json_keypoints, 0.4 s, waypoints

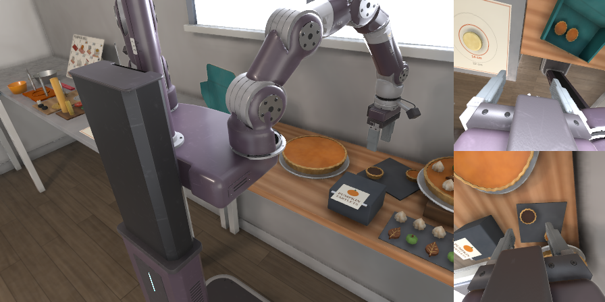R 481 -338 129, 0 0 -100, 98 -19 0, 66. L 236 440 283, 0 0 -100, 0 -100 0, 94. Base. Camera -446 -583 675, 61 59 -53, 66 -75 -9
{"right": {"points": [481.1, -337.9, 249.1, 438.8, -329.6, 129.1, 523.5, -346.1, 129.1]}, "left": {"points": [236.6, 440.0, 402.7, 236.0, 383.3, 282.5, 236.1, 497.3, 282.8]}, "base": [0.0, 0.0, 0.000]}

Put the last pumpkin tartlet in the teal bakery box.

{"right": {"points": [521.5, -422.3, 234.2, 479.7, -415.0, 113.9, 564.4, -431.7, 114.4]}, "left": {"points": [236.2, 440.2, 402.6, 236.1, 383.3, 282.6, 236.1, 497.3, 282.7]}, "base": [0.8, -0.1, 0.000]}
